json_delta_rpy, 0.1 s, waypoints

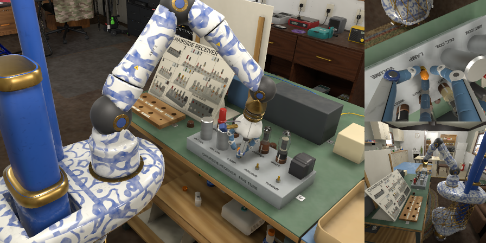R 421 -155 880, 5 24 -97, 79 59 18, 24, tips 0 -20 147, 17 10 147, -17 10 146. Base. Camera -355 -711 1528, 59 63 -51, 74 -67 3

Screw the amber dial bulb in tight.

{"arm": {"position": {"x": 0.5, "y": -0.2, "z": 0.9}, "rotation": {"roll": -1.6, "pitch": -3.3, "yaw": 14.7}, "grip": 0.16, "index": {"index_x": -0.6, "index_y": -0.5, "index_z": -0.1}, "middle": {"middle_x": -0.1, "middle_y": 0.2, "middle_z": 0.9}}, "base": {"forward": 0.0, "left": -0.1, "turn_left": 0.0}}
